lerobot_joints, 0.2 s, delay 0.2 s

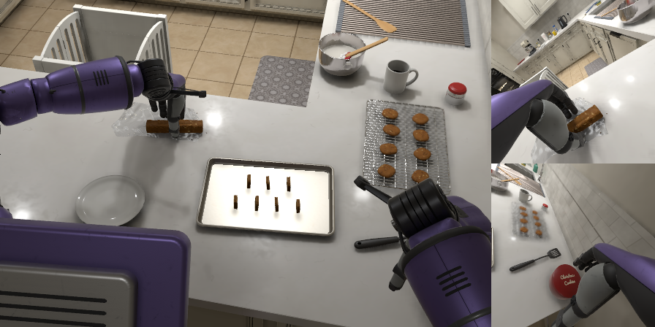R joints 114 14 -90 84 -107 84 -109, 853 9 250, 0 0 -100, 100 0 0, 168, tips 26 -18 216, 37 182 218, 7 183 219, -22 184 213, -49 181 180. L joints -37 99 35 92 61 -69 73, 707 927 27, -1 0 -100, -55 -83 0, 60, tips 26 -39 217, 37 -125 219, 7 -125 219, -22 -126 213, -48 -129 191. Torso joints 407. Camera 129 -352 1282, 38 58 -72, 83 -55 0
{"right_j1.pos": 113.6, "right_j2.pos": 13.9, "right_j3.pos": -90.0, "right_j4.pos": 84.2, "right_j5.pos": -107.2, "right_j6.pos": 84.0, "right_j7.pos": -108.8, "right_grip.pos": 100, "right_thumb_x.pos": 26.1, "right_thumb_y.pos": -18.5, "right_thumb_z.pos": 216.2, "right_index_x.pos": 36.9, "right_index_y.pos": 182.3, "right_index_z.pos": 218.3, "right_middle_x.pos": 6.9, "right_middle_y.pos": 183.1, "right_middle_z.pos": 219.3, "right_ring_x.pos": -21.9, "right_ring_y.pos": 183.8, "right_ring_z.pos": 212.8, "right_little_x.pos": -49.1, "right_little_y.pos": 180.7, "right_little_z.pos": 180.0, "left_j1.pos": -37.0, "left_j2.pos": 99.4, "left_j3.pos": 34.7, "left_j4.pos": 92.5, "left_j5.pos": 61.3, "left_j6.pos": -68.7, "left_j7.pos": 73.3, "left_grip.pos": 36, "left_thumb_x.pos": 26.3, "left_thumb_y.pos": -38.6, "left_thumb_z.pos": 217.5, "left_index_x.pos": 36.8, "left_index_y.pos": -125.0, "left_index_z.pos": 219.2, "left_middle_x.pos": 7.4, "left_middle_y.pos": -125.4, "left_middle_z.pos": 219.1, "left_ring_x.pos": -21.6, "left_ring_y.pos": -125.7, "left_ring_z.pos": 212.7, "left_little_x.pos": -48.5, "left_little_y.pos": -129.4, "left_little_z.pos": 190.8, "t1.pos": 407.3}

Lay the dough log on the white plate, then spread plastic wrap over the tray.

{"right_j1.pos": 113.6, "right_j2.pos": 13.9, "right_j3.pos": -90.0, "right_j4.pos": 84.1, "right_j5.pos": -107.1, "right_j6.pos": 84.0, "right_j7.pos": -108.9, "right_grip.pos": 100, "right_thumb_x.pos": 26.1, "right_thumb_y.pos": -18.5, "right_thumb_z.pos": 216.2, "right_index_x.pos": 36.9, "right_index_y.pos": 182.3, "right_index_z.pos": 218.3, "right_middle_x.pos": 6.9, "right_middle_y.pos": 183.1, "right_middle_z.pos": 219.3, "right_ring_x.pos": -22.0, "right_ring_y.pos": 183.8, "right_ring_z.pos": 212.8, "right_little_x.pos": -49.1, "right_little_y.pos": 180.7, "right_little_z.pos": 180.1, "left_j1.pos": -37.1, "left_j2.pos": 99.6, "left_j3.pos": 34.4, "left_j4.pos": 92.5, "left_j5.pos": 61.2, "left_j6.pos": -68.4, "left_j7.pos": 73.8, "left_grip.pos": 36, "left_thumb_x.pos": 26.4, "left_thumb_y.pos": -38.2, "left_thumb_z.pos": 217.3, "left_index_x.pos": 37.5, "left_index_y.pos": -125.1, "left_index_z.pos": 219.2, "left_middle_x.pos": 7.4, "left_middle_y.pos": -125.4, "left_middle_z.pos": 219.1, "left_ring_x.pos": -21.6, "left_ring_y.pos": -125.6, "left_ring_z.pos": 212.7, "left_little_x.pos": -48.4, "left_little_y.pos": -129.1, "left_little_z.pos": 190.8, "t1.pos": 407.2}
